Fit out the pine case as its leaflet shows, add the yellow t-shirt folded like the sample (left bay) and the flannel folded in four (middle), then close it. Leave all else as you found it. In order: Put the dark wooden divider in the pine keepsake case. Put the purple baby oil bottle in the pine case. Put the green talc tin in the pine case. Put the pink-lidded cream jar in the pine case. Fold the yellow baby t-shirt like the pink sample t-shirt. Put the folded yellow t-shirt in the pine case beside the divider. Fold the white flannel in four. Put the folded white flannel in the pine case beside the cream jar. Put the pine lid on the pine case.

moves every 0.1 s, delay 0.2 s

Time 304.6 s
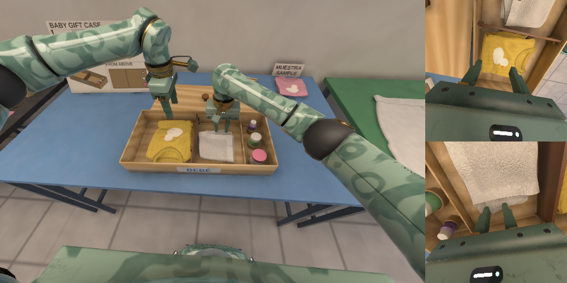C554 R509613348500600500400500508024e560564298 L464586348500600500493500400060e406533305 E504554

R499504499
hold
R500502499
hold
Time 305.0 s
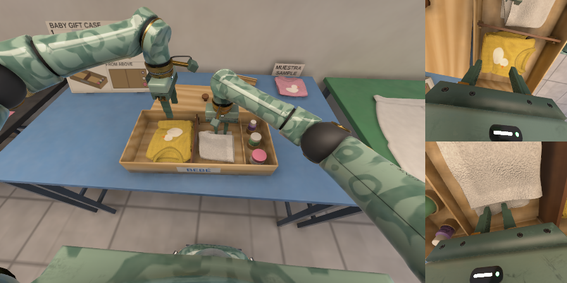C554 R508616348500600500400500508024e560565297 L464586348500600500493500400060e406534305 E504554

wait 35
R500502499500500500495
R499502499
R499502500500500500494
R498502500
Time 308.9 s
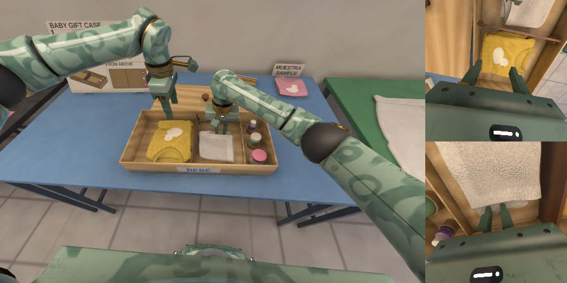C554 R508616348500600501400500508020e560566297 L464586348500600500493500400060e406534305 E504554

R498502499499500500493
R498502499499500500493
R498502499
R498502499500500500495
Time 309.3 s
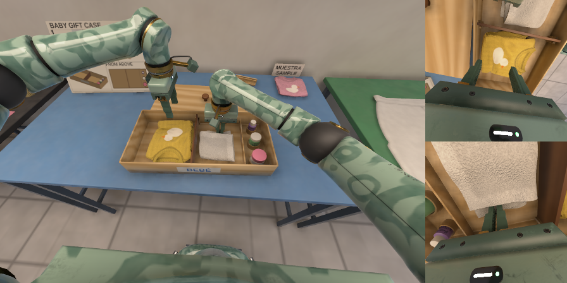C554 R508616348500600500400500508005e559565297 L464586348500600500493500400060e406534305 E504554

hold
hold
R500500500
R500499500
R501497499
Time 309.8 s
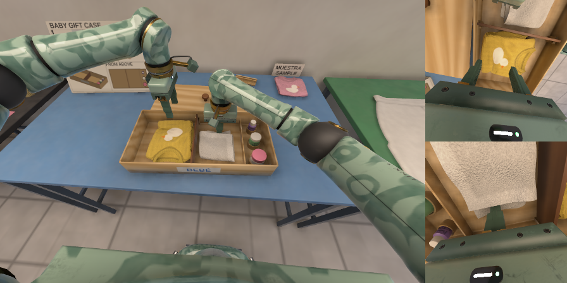C554 R507616348500600500400500508000e558565297 L464586348500600500493500400060e406534305 E504554

R502495499
R504495499
R505495499
R506496498
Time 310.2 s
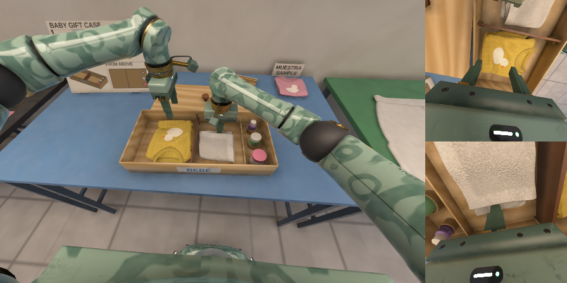C554 R508614347500600500400500508000e559565298 L464586348500600500493500400060e406533305 E504554

R508497498
R509498497
R507499497
R507500498
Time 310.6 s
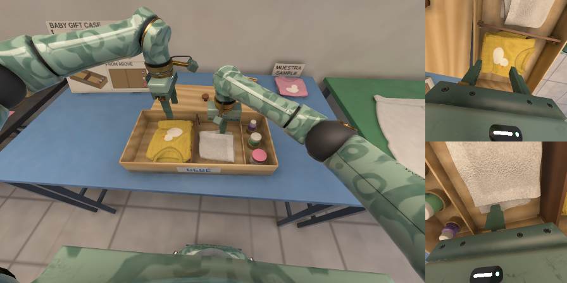C554 R511613347500600500400500508000e562564298 L464586348500600500493500400060e406533305 E504554

R506501498
R504500498
R503500498
hold
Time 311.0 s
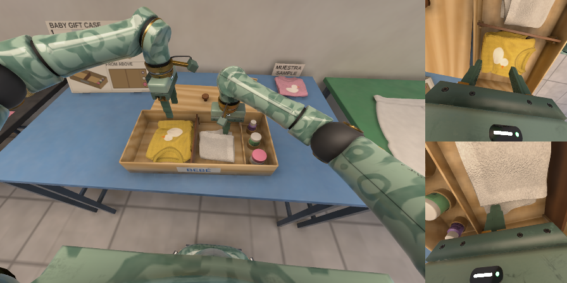C554 R513613346500600500400500508000e565565297 L464586348500600500493500400060e406533305 E504554

hold
hold
R501497501501499502518
R502495503501500504533
R502497503500500504500
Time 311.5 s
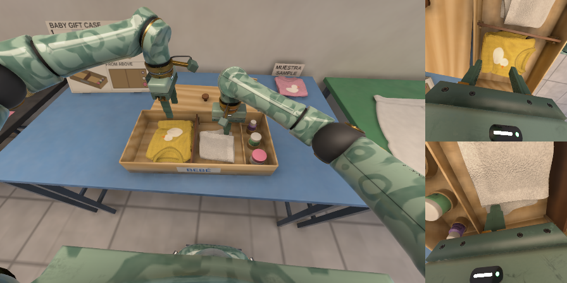C554 R514613346500600500400500508000e566565297 L464586348500600500493500400060e406533305 E504554

R501501503500500504500
R500505501
R500508500
R500509500
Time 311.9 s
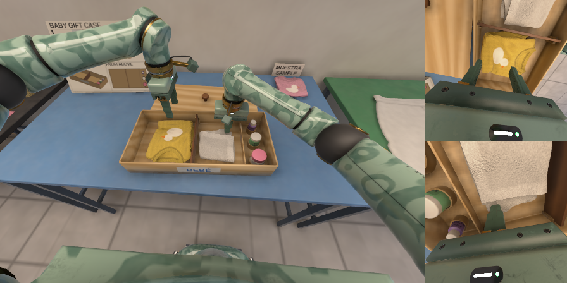C554 R515613347494600501400494507000e568566296 L464586348500600500493500400060e406533305 E504554

R500508499
R500504499
hold
hold
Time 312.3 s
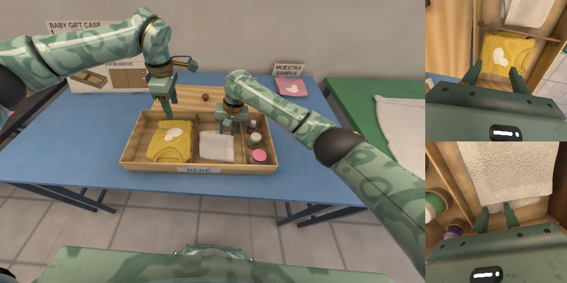C554 R515616347494600501400494508033e568568295 L464586348500600500493500400060e406533305 E504554

R501502499500500500496
R502501499500500500492
R503501499
R504502500500500501496
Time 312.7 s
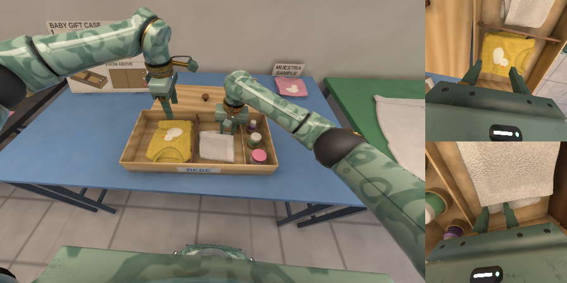C554 R515616347493600501401493507025e568568295 L464586348500600500493500400060e406534305 E504554

hold
R503501499500500501496
R503501499
R504501499500500501495
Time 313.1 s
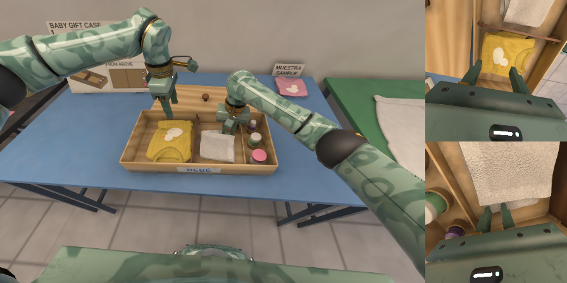C554 R516616347492600501401492507018e569569295 L464586348500600500493500400060e406534305 E504554

R504501499
R503502499500500501500
R502502500
hold
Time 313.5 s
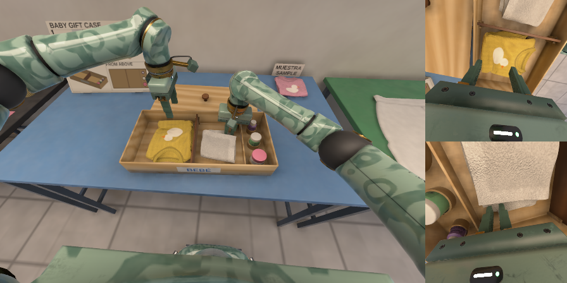C554 R517616347490599501401490507014e571569295 L464586348500600500493500400060e406534305 E504554

hold
R501499500
R501496500500500499500
R501493499500500498497
R500490499500500498505
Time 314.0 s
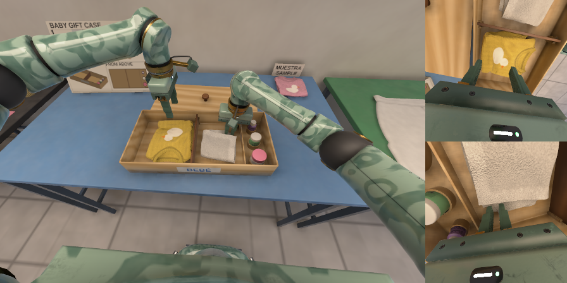C554 R517616347489599501401489507014e572569294 L464586348500600500493500400060e406534305 E504554

R500487499500500497500
R500486499500500495503
R499486499500500495500
R499488499500500496500
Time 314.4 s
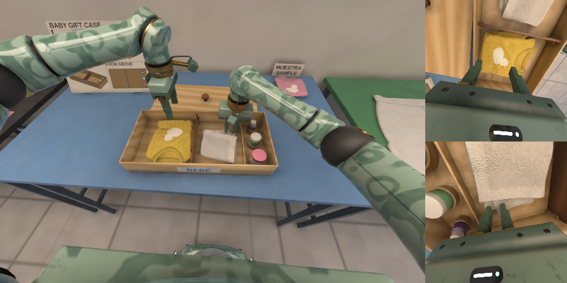C554 R517612347492600500401492508019e571566296 L464586348500600500493500400060e406533305 E504554

R500491499500500496500
R500494499
R500496499
R500499499500500500503
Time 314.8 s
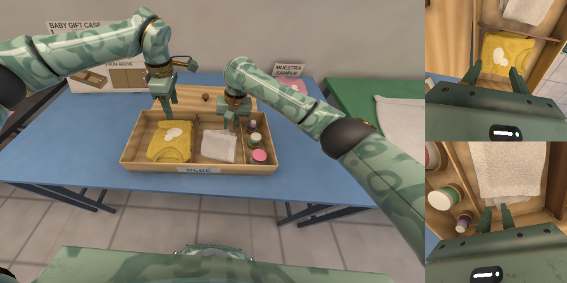C554 R517607347499600500400499508022e570562298 L464586348500600500493500400060e406533305 E504554

hold
hold
hold
hold
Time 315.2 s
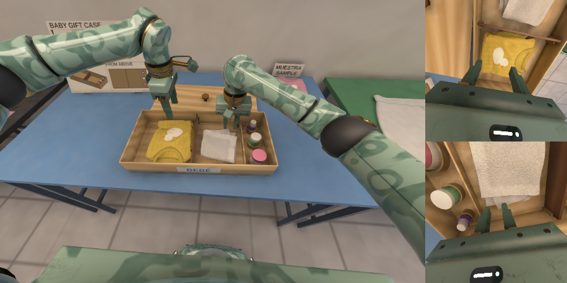C554 R517606347500600500400500508025e569561298 L464586348500600500493500400060e406533305 E504554

R500500497
R500500494
R500501492500500501503
R500502490500500501506
R499503487500500501500
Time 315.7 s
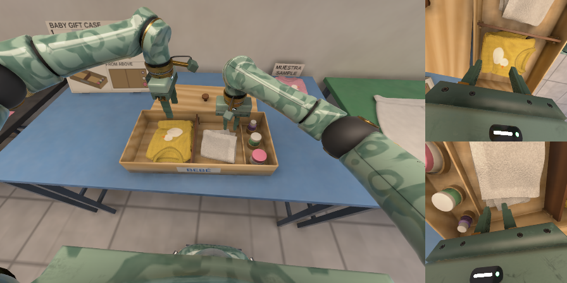C554 R517606345499600501400499508026e570562298 L464586348500600500493500400060e406533305 E504554

R499503486500500502500
R500504487e507510495
R499506488499500502500e505510495
R499509491
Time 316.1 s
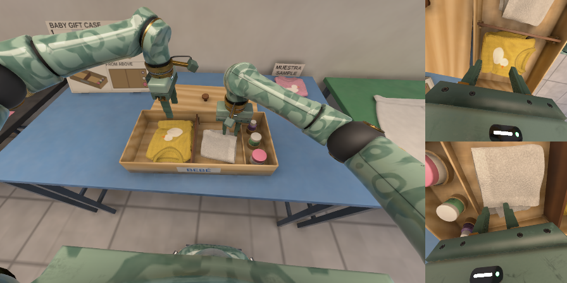C554 R517608340497600501400497508031e574564296 L464586348500600500493500400060e406533305 E504554

R500511493
R500511496
R500511498
R500508500
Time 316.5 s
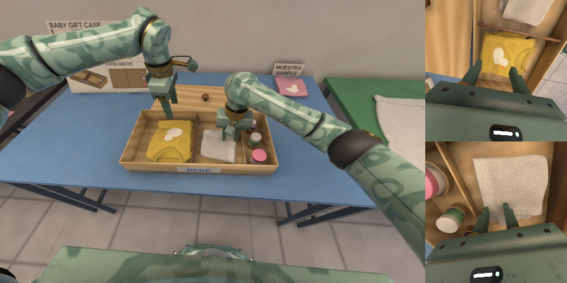C554 R516612336496600500400496508031e576568294 L464586348500600500493500400060e406533305 E504554

R500505500
hold
hold
hold
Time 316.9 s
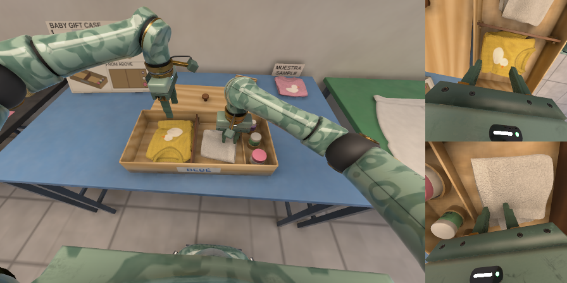C554 R516615337496600500400496508031e575570293 L464586348500600500493500400060e406533305 E504554

hold
R500503499500500500495
R499503500
R498502500500500500490
R497502500
R497503500500500500493
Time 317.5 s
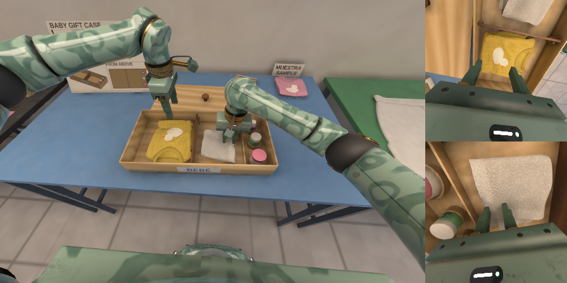C554 R516615337495600500400495508021e575570293 L464586348500600500493500400060e406534306 E504554

R497502499
R497502499500500500492
R496503499500500500492
R495503500500500500495
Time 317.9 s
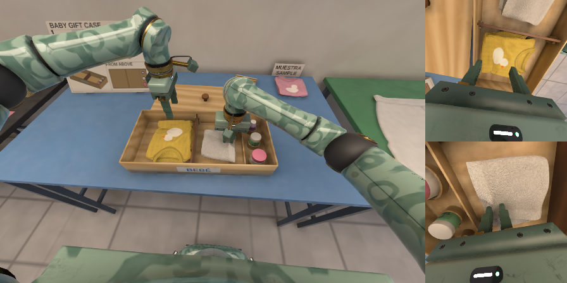C554 R515615337495600500400495508010e574570294 L464586348500600500493500400060e406533306 E504554

R496503500500500500495
hold
hold
R499502499
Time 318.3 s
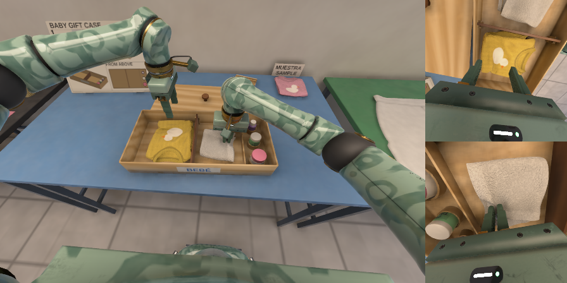C554 R514615337496600501400495508007e573570294 L464586348500600500493500400060e406534306 E504554

R499501499
R500499500
R500497500500500499500
R500495501
R499493502500500499500
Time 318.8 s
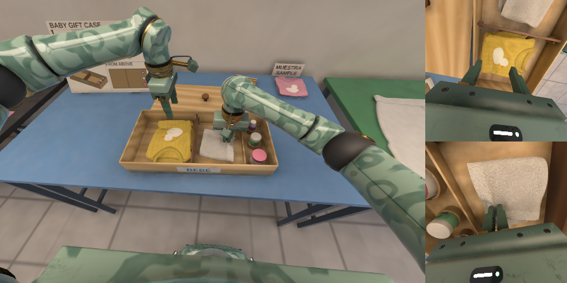C554 R514614337496600501400496508006e573569294 L464586348500600500493500400060e406533305 E504554

R499494503499500499500
R500495503500500499490
R500495503500500499500
hold
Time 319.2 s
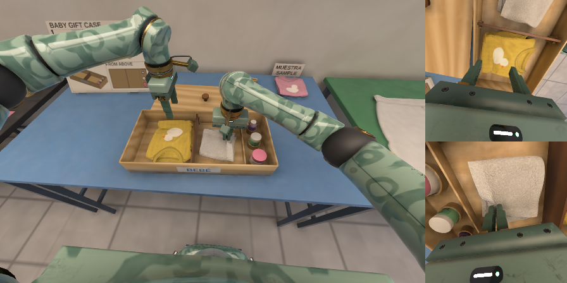C554 R513612338497600500400497508005e572567295 L464586347500600500493500400060e406533305 E504554

hold
R499499500
hold
hold
